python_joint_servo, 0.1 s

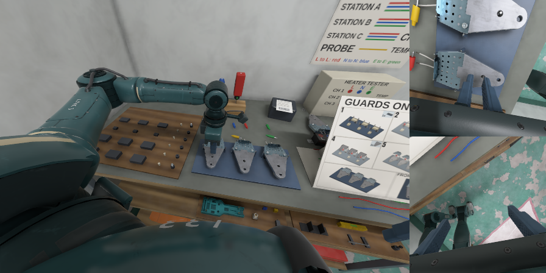R joints 67 77 -59 126 91 -100 48, 346 -319 110, 0 0 -100, 0 -100 0, 110. L joints 90 48 -92 114 89 -87 -5, 415 179 72, 2 -1 -100, -95 -32 -2, 18. Torso joints 365. Base. Head 29 43. Camera 102 41 448, 64 36 -68, 49 -87 0
right.servo_j([1.170, 1.341, -1.029, 2.207, 1.588, -1.743, 0.844])
right.gripper.move(0.110)
left.servo_j([1.574, 0.839, -1.607, 1.993, 1.545, -1.526, -0.092])
left.gripper.move(0.018)
torso.move(0.365)
base.move(0.000, 0.000, 0.000)
head.move(0.513, 0.751)

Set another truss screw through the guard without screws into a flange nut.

right.servo_j([1.168, 1.341, -1.031, 2.208, 1.585, -1.741, 0.845])
left.servo_j([1.571, 1.000, -1.609, 2.139, 1.546, -1.534, -0.117])
torso.move(0.366)
